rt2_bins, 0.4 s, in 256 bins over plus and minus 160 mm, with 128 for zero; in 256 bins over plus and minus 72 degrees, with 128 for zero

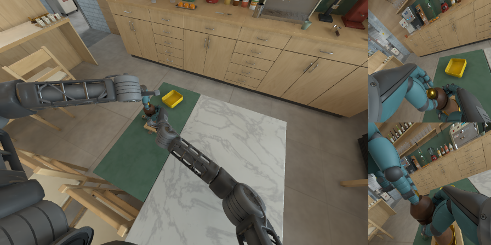R 496 358 131, 6 88 -46, 100 -7 -1, 46, tips 15 15 124, 21 77 125, 4 76 125, -12 73 122. L 495 358 210, 1 0 -100, -78 -63 -1, 35, tips 15 -22 124, 24 -72 126, 6 -71 125, -10 -40 66. Base. Head 25 59. Camera 221 29 676, 47 22 -86, 43 -90 0

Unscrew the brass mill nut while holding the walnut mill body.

0 128 128 128 128 128 128 171 128 128 128 128 128 128 128 128 128 128 128 128 128 128 128 129 128 57 162 128 128 128 128 128 128 128 128 128 128 128 128 128 128 128 128 128
